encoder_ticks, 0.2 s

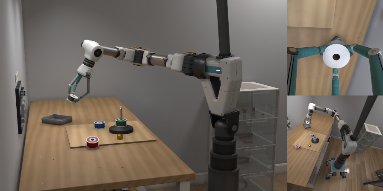R joints 109 77 -90 89 -104 83 -129, 616 -534 146, 38 -21 -90, 69 -59 42, 22, tips 0 -18 198, 14 8 198, -15 10 198. Torso joints 262. Base. Camera 1322 1380 538, -51 -84 -18, -86 52 -1
3293,2929,1021,3061,863,2988,577,22,0,-18,198,14,8,198,-15,10,198,262,0,0,2048

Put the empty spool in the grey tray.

3288,2866,998,2861,901,2978,508,8,0,-11,196,5,0,195,-7,4,196,262,0,0,2048
